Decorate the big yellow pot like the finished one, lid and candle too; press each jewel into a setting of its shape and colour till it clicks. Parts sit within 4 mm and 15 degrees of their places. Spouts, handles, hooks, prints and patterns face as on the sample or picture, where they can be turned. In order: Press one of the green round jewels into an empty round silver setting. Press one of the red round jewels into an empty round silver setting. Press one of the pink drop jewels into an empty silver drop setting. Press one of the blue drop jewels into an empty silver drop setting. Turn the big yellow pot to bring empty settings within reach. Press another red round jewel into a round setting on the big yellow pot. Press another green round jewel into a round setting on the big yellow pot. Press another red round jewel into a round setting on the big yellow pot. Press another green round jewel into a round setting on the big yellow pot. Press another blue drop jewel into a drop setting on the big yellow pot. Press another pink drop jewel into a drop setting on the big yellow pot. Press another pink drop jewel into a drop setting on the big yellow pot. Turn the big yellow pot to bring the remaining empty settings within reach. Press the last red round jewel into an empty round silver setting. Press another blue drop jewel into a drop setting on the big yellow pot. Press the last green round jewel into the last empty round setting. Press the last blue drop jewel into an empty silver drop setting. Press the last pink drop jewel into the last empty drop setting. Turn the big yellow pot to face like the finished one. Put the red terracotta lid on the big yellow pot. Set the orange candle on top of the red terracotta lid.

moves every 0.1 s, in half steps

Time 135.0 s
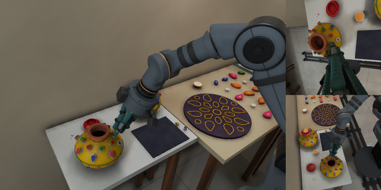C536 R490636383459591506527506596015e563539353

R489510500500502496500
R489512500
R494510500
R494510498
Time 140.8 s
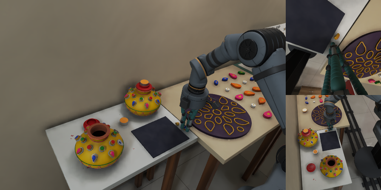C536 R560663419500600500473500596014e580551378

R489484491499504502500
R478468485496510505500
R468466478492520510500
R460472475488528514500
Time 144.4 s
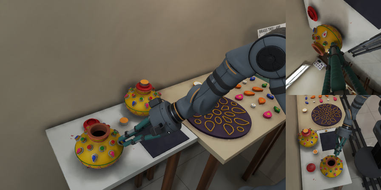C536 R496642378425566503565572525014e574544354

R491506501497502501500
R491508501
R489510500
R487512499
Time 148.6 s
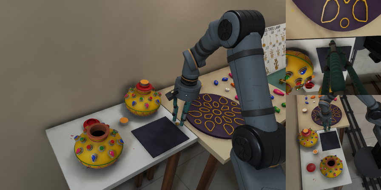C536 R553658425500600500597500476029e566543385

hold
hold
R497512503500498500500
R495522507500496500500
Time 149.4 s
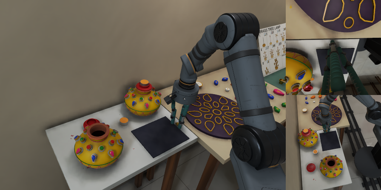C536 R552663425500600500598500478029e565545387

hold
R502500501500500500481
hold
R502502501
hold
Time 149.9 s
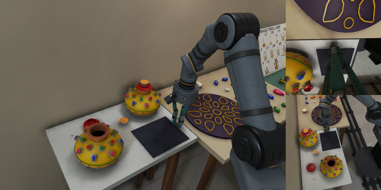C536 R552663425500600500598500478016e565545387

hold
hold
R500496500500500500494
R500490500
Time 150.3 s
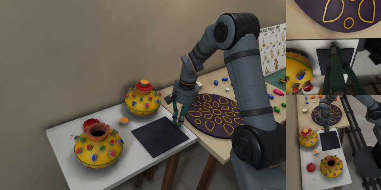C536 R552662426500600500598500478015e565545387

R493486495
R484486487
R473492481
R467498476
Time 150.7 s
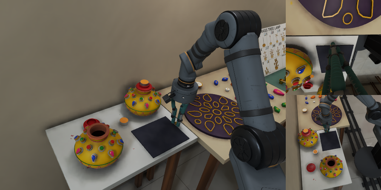C536 R549660423500600501598500478015e563543385

R469504476498500499500
R477506482
R487508490
R493506495
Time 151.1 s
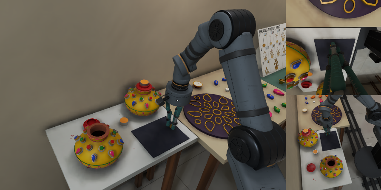C536 R544661419500600500598500478015e559543384

R498504499
R500502500
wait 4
R502502501
hold
hold
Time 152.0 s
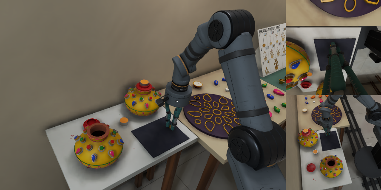C536 R544661419500600500598500478015e559543384

R502502501500500500510
hold
hold
hold
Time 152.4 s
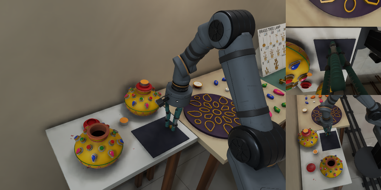C536 R544662419500600500598500478025e560543384

hold
hold
R500494500
R500486500
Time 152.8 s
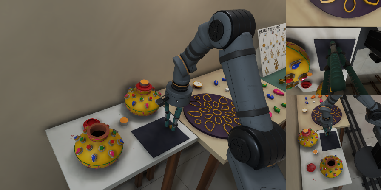C536 R544661419500600500598500478025e560543384

R502482501500492500500
R504484502500478500500
R509488504500468500500
R516496504500466500500
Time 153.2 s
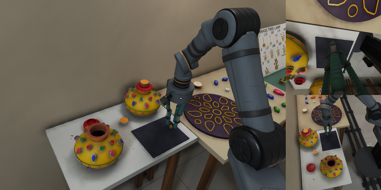C536 R545658419500600500600500492025e561541382

R523500507500464500500
R527502509500464500500
R525502508500466500500
R521502506500466500500
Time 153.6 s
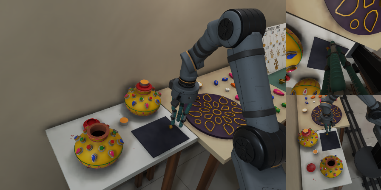C536 R551658421500600500598500522025e565541383

R515500506500472500500
hold
hold
R498500499501500498500
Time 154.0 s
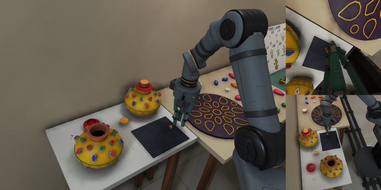C536 R552658422500600500595500531025e567542383

hold
hold
R508506501500500500505
R513512501
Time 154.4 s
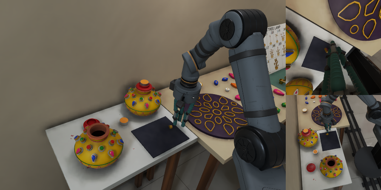C536 R553659422500600500595500531026e566542383

R511516500
R504514500
R498512499
R492508499
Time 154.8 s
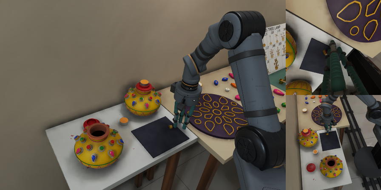C536 R553662422500600500595500531030e567543385

R490504498
R490500498
R492496499
R492492499
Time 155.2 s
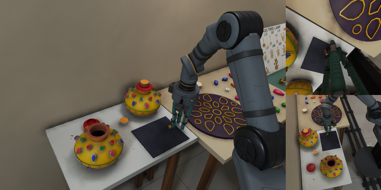C536 R551661422500600500595500531030e565543385

R493492497
R492492499
R490492498
R488494497
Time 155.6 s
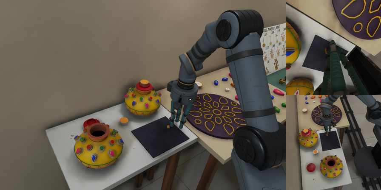C536 R549660421500600501595500531030e564542384

R486496497
R484496496
R483490495
R479486494
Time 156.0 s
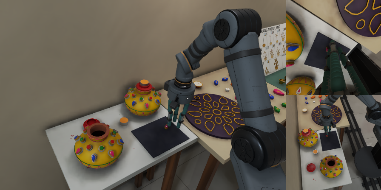C536 R546658420500600500595500531030e562542383

R470490490
R462498487498506499500
R474502489498538499500
R491502496500572500500
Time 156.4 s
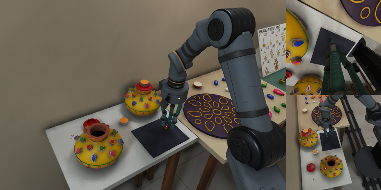C536 R540657418501600500599499512030e558541381

R500500500501590503500e504500502
R502500501501592503500
R502502501500592500500
R498502499500586500500
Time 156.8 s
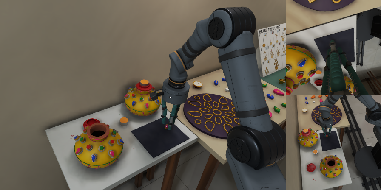C536 R540658418500600500585500447030e558541381

R498500499500554500500
hold
R502500501
hold
R500502500500500500500
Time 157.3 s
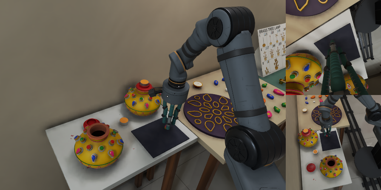C536 R540658418500600500575500434030e557541381

R496510500500508500500
R490520503500516500500
R490520503500512500500
R496514500
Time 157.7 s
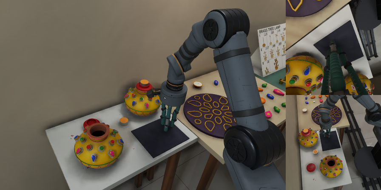C536 R539660418500600500570500429030e555543383

hold
R501502498
hold
hold
R500500500500500500470
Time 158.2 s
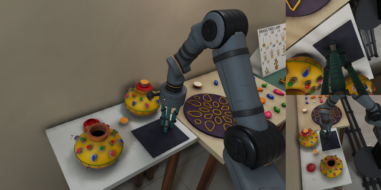C536 R539662418500600500570500428030e555543384

hold
hold
hold
hold
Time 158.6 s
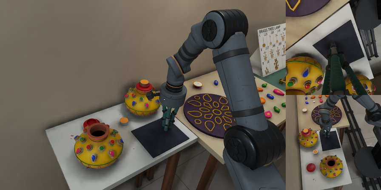C536 R539662418500600500570500428015e555543384

hold
hold
hold
R498496499
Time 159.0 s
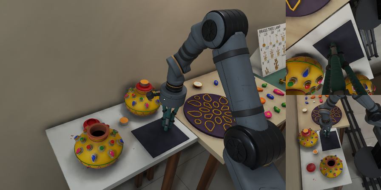C536 R539662418500600500570500428014e555543384

R491482496497502501500
R481466492494506504500
R467462486485512509500
R454464479477516514500
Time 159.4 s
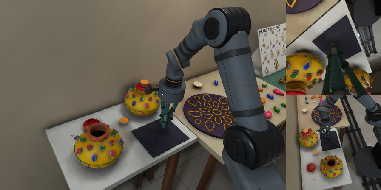C536 R535656416497600495566498425014e555541382

R445470476474518517500
R443472475474518517500
R443474475474518517500
R443476475472520517500
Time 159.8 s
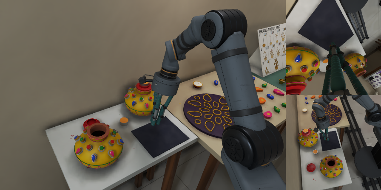C536 R523649411483596477556490418014e555543385

R443478475472520517500
R441480474474518517500
R441480474474518517500
R442480472474520517500
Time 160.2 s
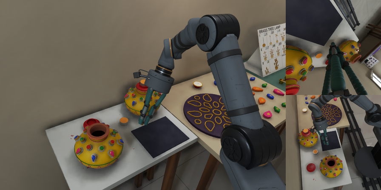C536 R510644405468587462546479414014e553548389

R444482473474520517500
R442484472474520517500
R443488470474518517500
R445492471477518514500
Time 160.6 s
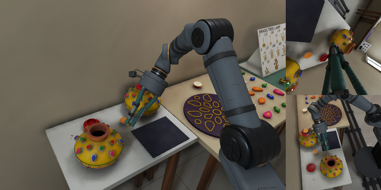C536 R497641399452573451537467413014e551551392

R458500476485512509500
R470506479493506506500
R484506487
hold
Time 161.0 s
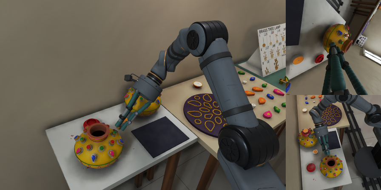C536 R491641395445567449533462414014e549553392

hold
hold
R496504498
R491508496
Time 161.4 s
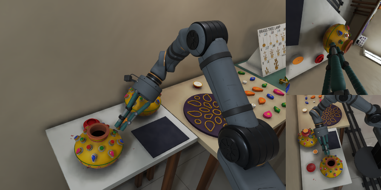C536 R490642394445567450533462414014e549553392

R491508494501498498500
R493508495
R492508493
R493510491
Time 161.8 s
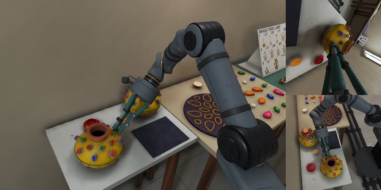C536 R488643393446567450534462414014e547553392

R491512490
R489516489
R487518488
R489516489
R492512493
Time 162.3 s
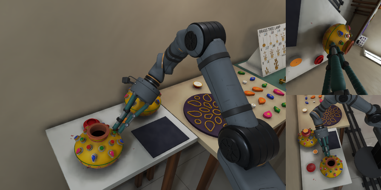C536 R488643393445567450534463413014e547554392

R495508496
R497506497
hold
hold
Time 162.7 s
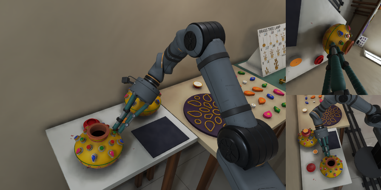C536 R488643393445567450534463414014e547553392

R497504497500500500516
R501502498
R502500501
R503496503
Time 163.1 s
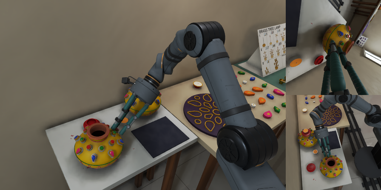C536 R488643393445567450534463414030e547553392

R505494504
R506492507
R509488510
R511486511
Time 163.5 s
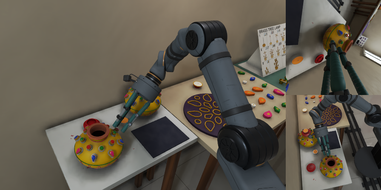C536 R490641395445567450534463414030e548553392

R509492506
R504498502
hold
hold
R503484503502500496540
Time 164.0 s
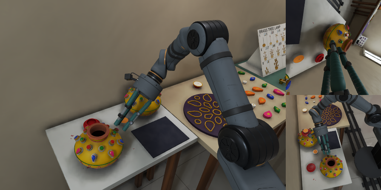C536 R491641396445567450534463414030e549552392

R505468504505500493540
R495464496512500486540
R483470484520500478540
R473476476524498473540
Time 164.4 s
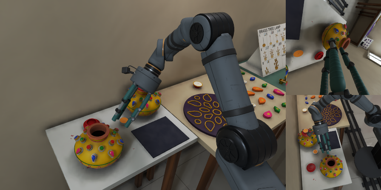C536 R490634395453576456530467410052e547544384

R473480476524498473540
R475482477523500475500
R475482477523500475500
R472484474524500473500e468480442
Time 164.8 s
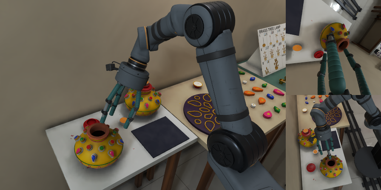C536 R484630389469591471525478406087e539536369

R471486475524500473500e463486446
R473488476523500475500
R472488474523500475500
R470492473523500475500
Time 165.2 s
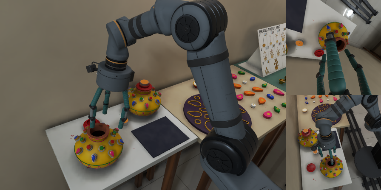C536 R479627384488599488522491403091e531534358

R470498473522500477500
R477510478515500484500
R484518487507500492500
R495514496
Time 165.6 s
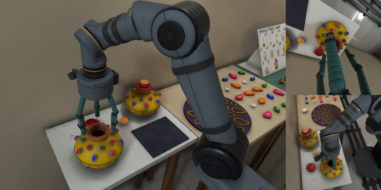C536 R473628379500600500521500402091e522534352

hold
hold
hold
R500516500
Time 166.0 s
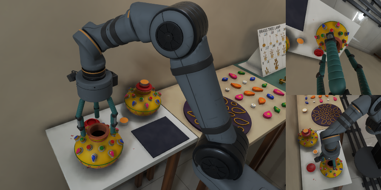C536 R473629379500600500521500402091e521535351

R501528498
R501528498
R501520498
R500510500
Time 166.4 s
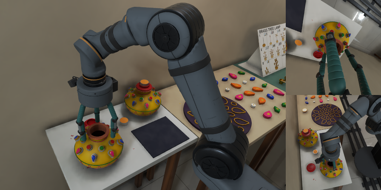C536 R473634379500600500521500402091e520536352

hold
R500500500
hold
R500500500500500500472
hold
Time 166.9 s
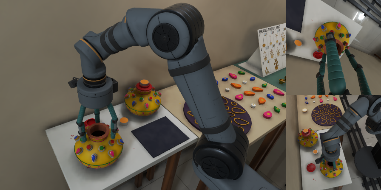C536 R473635379500600500521500402090e520536352

R500500500500498500500
hold
R500500500500498500500
R501500498498496499500
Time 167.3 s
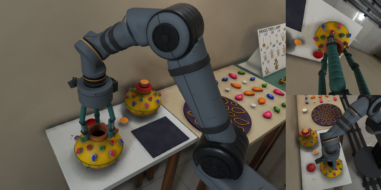C536 R473635379500600500523500403073e520536352

R501500498500492500500
R501500498500480500500
R503498499500460500500
R502498501501436498500
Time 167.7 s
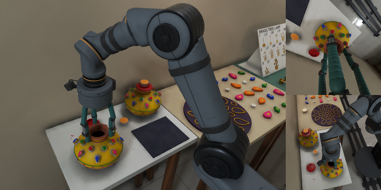C536 R474635379500600500544500410072e520536353

R501498503501418498500
R500498500500412500500
R502498501500412500500
R502498501500428500500
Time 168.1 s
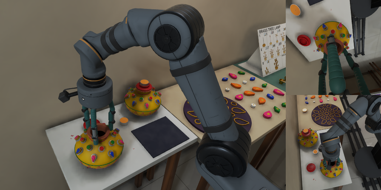C536 R473635379500600500589500455072e520536354

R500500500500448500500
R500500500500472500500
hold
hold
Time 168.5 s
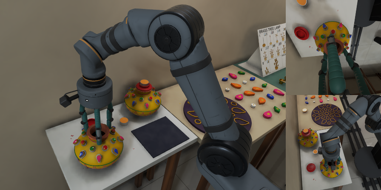C536 R473635379500600499596500471072e521537354

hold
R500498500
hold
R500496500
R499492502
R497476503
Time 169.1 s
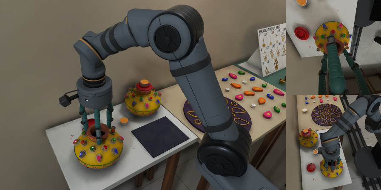C536 R473635379500600499596499471072e521537354

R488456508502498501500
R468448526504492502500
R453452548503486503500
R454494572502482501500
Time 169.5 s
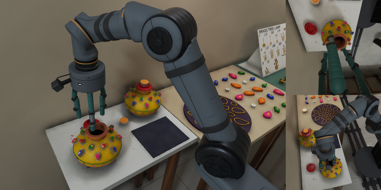C536 R466624387499600501598501478073e517538355

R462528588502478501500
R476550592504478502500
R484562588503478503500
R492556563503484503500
